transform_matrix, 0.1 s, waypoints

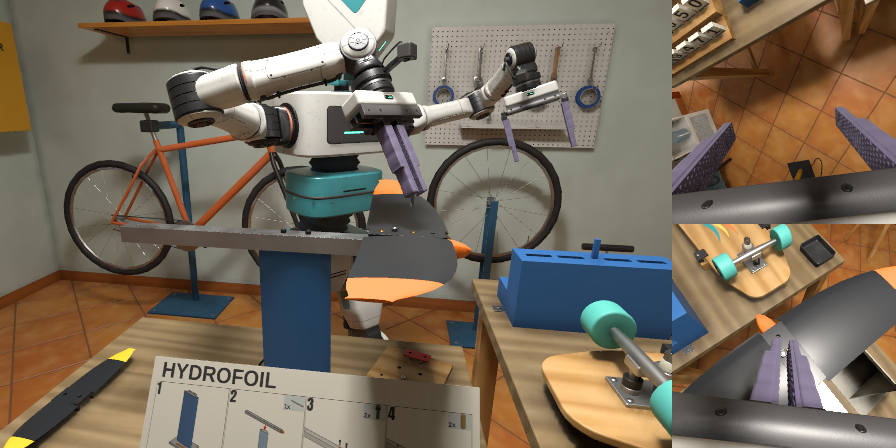R 577 -240 467, 57 -1 -82, 0 -100 1, 9. L 456 393 484, 34 7 -94, -80 -50 -33, 128. Base. Camera 1019 -722 588, -77 57 -27, 59 80 1
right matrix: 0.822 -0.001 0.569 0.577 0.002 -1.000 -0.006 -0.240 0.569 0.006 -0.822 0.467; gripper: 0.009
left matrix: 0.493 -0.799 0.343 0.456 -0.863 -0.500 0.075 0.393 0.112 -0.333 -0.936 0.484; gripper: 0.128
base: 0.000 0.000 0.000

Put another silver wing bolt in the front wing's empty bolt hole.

right matrix: 0.823 0.003 0.567 0.579 0.005 -1.000 -0.002 -0.241 0.567 0.004 -0.823 0.466; gripper: 0.000
left matrix: 0.488 -0.806 0.334 0.458 -0.866 -0.496 0.069 0.392 0.110 -0.323 -0.940 0.483
base: 0.001 0.000 -0.002
